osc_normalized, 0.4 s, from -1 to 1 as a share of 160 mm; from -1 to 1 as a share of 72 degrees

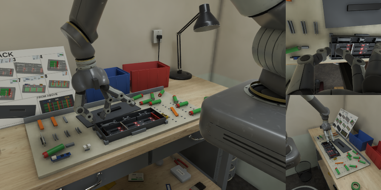R 515 223 89, -1 -11 -99, -13 -99 11, 14, tips 0 -20 176, 30 120 161, 0 18 178, -30 124 157. Base. Camera -79 515 436, 71 -59 -39, -64 -77 1

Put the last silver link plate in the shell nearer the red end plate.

[0.267, 0.561, -0.045, 0.022, -0.001, -0.002, 0.81, 0.000, 0.000, 0.000, 0.000, -0.007, 0.006, 0.000, 0.000, 0.000, 0.000, 0.000, 0.000, 0.000, 0.000, 0.000]
